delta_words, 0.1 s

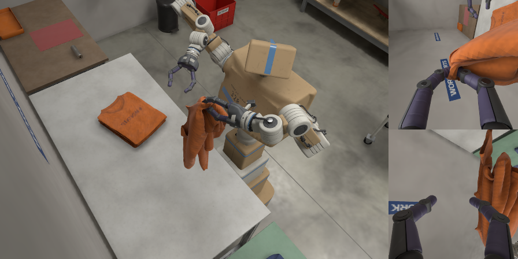R -41 989 928, -37 42 -83, 92 7 -37, 60, tips 0 -39 146, 0 38 147. L 63 781 656, -76 26 60, 20 97 -16, 0, tips 0 9 147, 0 -7 148. Base. Camera 1558, 2 82 58, 100 -3 0

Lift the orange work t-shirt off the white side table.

R right 0i500500500 L left 11 down 11 near 17 tipaway 0t500466477i500548460
